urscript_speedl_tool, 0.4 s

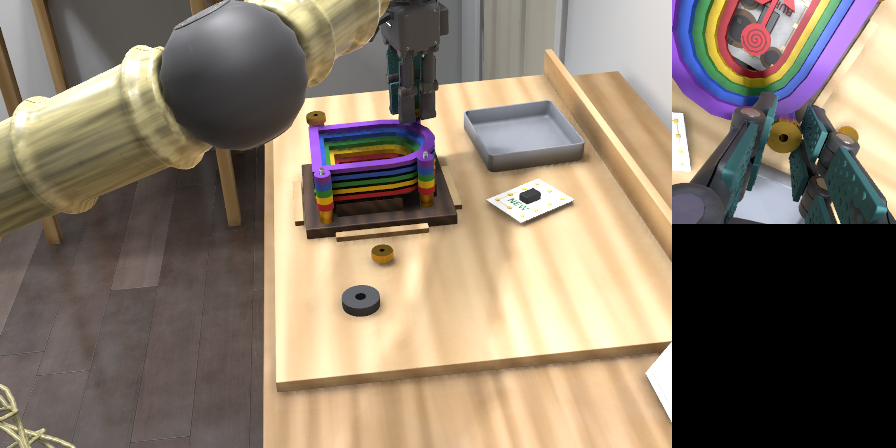R 63 515 1096, 0 100 -1, -30 1 95, 22. Camera 640, -4 54 84, 100 8 0

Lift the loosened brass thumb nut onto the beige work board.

speedl(in_tool([0.001, 0.001, -0.014, 0.00, 0.00, 0.00]), a=5)
rq_move(226)
